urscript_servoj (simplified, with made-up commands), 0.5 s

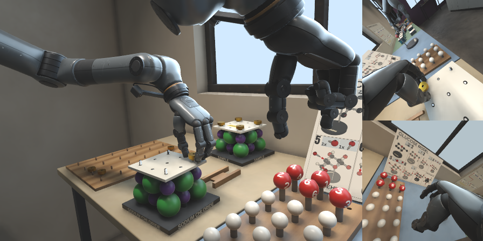R joints 47 111 -71 133 46 -48 86, 502 -399 245, 0 0 -100, 92 -40 0, 40, tips 17 8 124, 27 84 125, 6 44 75, -13 40 67. L joints 56 26 -65 91 71 -54 -15, 529 -112 129, -1 0 -100, -13 99 1, 27, tips 18 -26 124, 26 -70 125, 6 -68 125, -14 -43 56. Torso joints 735. Base. Camera 174 -570 329, 57 80 -20, 80 -59 -8
right: servoj([0.8177, 1.9357, -1.2335, 2.3159, 0.8023, -0.8445, 1.5034])
right: rq_move(150)
right: set_thumb([0.017, 0.008, 0.124])
right: set_index([0.027, 0.084, 0.125])
right: set_middle([0.006, 0.044, 0.075])
right: set_ring([-0.013, 0.040, 0.067])
left: servoj([0.9848, 0.4607, -1.1425, 1.5836, 1.2401, -0.9438, -0.2676])
left: rq_move(183)
left: set_thumb([0.018, -0.026, 0.124])
left: set_index([0.026, -0.070, 0.125])
left: set_middle([0.006, -0.068, 0.125])
left: set_ring([-0.014, -0.043, 0.056])
set_torso([0.735])
set_base([0.000, 0.000, 0.0000])

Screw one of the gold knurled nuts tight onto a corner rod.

right: servoj([0.8159, 1.9341, -1.2351, 2.3129, 0.7998, -0.8421, 1.5040])
right: set_ring([-0.013, 0.041, 0.067])
left: servoj([0.7738, 0.3059, -1.1549, 1.6876, 0.2923, -1.2829, 1.0127])
left: rq_move(185)
left: set_thumb([0.017, -0.026, 0.124])
left: set_index([0.026, -0.068, 0.125])
left: set_ring([-0.013, -0.040, 0.067])
set_base([0.000, 0.000, -0.0007])
